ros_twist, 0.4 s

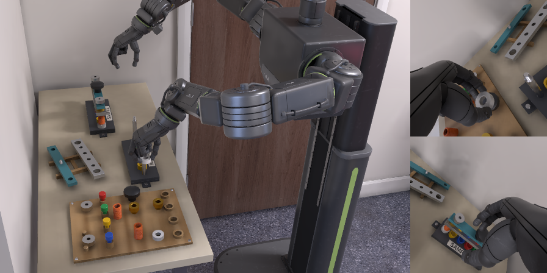R 494 -310 214, 0 0 -100, 100 0 0, 40, tips 13 13 104, 20 66 105, 5 66 105, -9 34 55, -18 32 50. L 497 63 115, 0 0 -100, -100 2 0, 20, tips 12 -24 104, 20 -56 105, 5 -56 105, -8 -34 48, -18 -34 44. Base. Camera 666 1125 856, -25 -81 -53, -96 27 4

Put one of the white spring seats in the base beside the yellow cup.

right_twist: {linear: {x: 0.000, y: -0.002, z: 0.000}, angular: {x: 0.00, y: 0.00, z: 0.00}}
right_gripper: {position: 0.040}
right_thumb: {thumb_x: 0.000, thumb_y: 0.000, thumb_z: 0.000}
right_index: {index_x: 0.000, index_y: 0.000, index_z: 0.000}
right_middle: {middle_x: 0.000, middle_y: 0.000, middle_z: 0.000}
right_ring: {ring_x: 0.000, ring_y: 0.000, ring_z: 0.000}
right_little: {little_x: 0.000, little_y: 0.000, little_z: 0.000}
left_twist: {linear: {x: -0.012, y: -0.131, z: 0.014}, angular: {x: -0.01, y: -0.01, z: 0.04}}
left_gripper: {position: 0.005}
left_thumb: {thumb_x: 0.000, thumb_y: 0.000, thumb_z: 0.000}
left_index: {index_x: 0.000, index_y: 0.000, index_z: 0.000}
left_middle: {middle_x: 0.000, middle_y: 0.000, middle_z: 0.000}
left_ring: {ring_x: 0.000, ring_y: 0.000, ring_z: 0.000}
left_little: {little_x: 0.000, little_y: 0.000, little_z: 0.000}
cmd_vel: {linear: {x: 0.000, y: 0.000}, angular: {z: 0.000}}
